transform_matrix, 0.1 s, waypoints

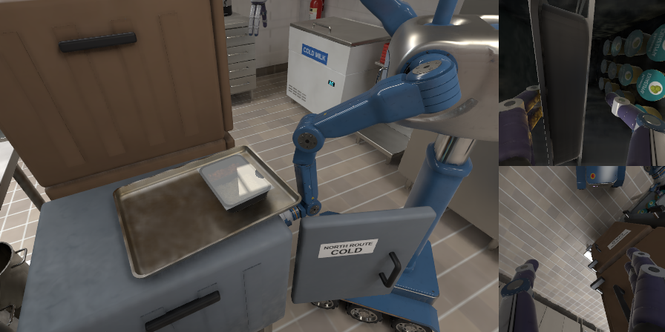R 666 -227 1212, 2 0 -100, 0 100 0, 126, tips 0 -75 146, 12 74 147, -12 74 147. L 495 361 659, 70 69 -16, -11 -11 -99, 75, tips 0 44 145, 12 -48 147, -12 -48 147. Camera 273 940 1466, 29 -72 -63, -94 -34 -4
right matrix: -1.000 0.001 0.020 0.666 0.001 1.000 0.000 -0.227 -0.020 0.000 -1.000 1.212; gripper: 0.126; thumb: 0.000 -0.075 0.146; index: 0.012 0.074 0.147; middle: -0.012 0.074 0.147
left matrix: 0.704 -0.107 0.702 0.495 -0.711 -0.113 0.695 0.361 0.005 -0.988 -0.155 0.659; gripper: 0.075; thumb: 0.000 0.044 0.145; index: 0.012 -0.048 0.147; middle: -0.012 -0.048 0.147

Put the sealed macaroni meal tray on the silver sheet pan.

right matrix: -1.000 0.001 0.009 0.669 0.001 1.000 -0.001 -0.225 -0.009 -0.001 -1.000 1.211
left matrix: 0.704 -0.120 0.701 0.491 -0.711 -0.124 0.693 0.358 0.004 -0.985 -0.172 0.656; gripper: 0.058; thumb: 0.000 0.033 0.145; index: 0.012 -0.044 0.147; middle: -0.012 -0.044 0.146
